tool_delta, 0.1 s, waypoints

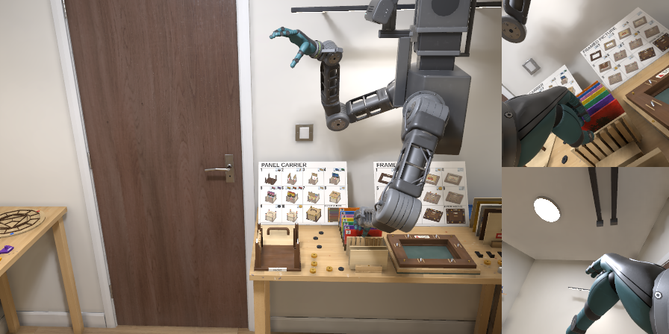R 113 158 1579, -70 34 -63, -48 -88 5, 96, tips 15 -12 123, 21 106 124, 4 106 125, -13 107 122. L 425 871 1576, 1 94 35, -7 35 -94, 18, tips 15 -31 125, 21 -64 125, 4 -63 125, -12 -64 122. Base. Camera 992, -1 35 94, 100 3 0

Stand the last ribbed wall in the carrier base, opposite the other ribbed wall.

R500500500499499499500t500500500 L500510526490500499500t500499500i500500500m500501500 B500500500
